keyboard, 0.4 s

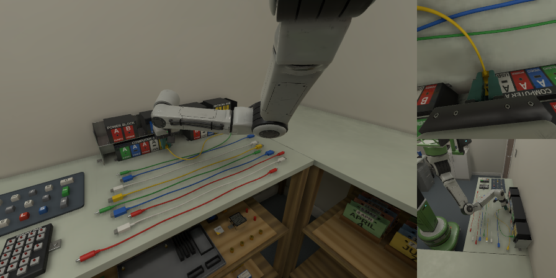R -195 379 719, -22 91 36, -86 0 -51, 14. Base. Camera 419, -1 45 89, 100 3 0

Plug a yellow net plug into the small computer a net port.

> a5 w9 x14
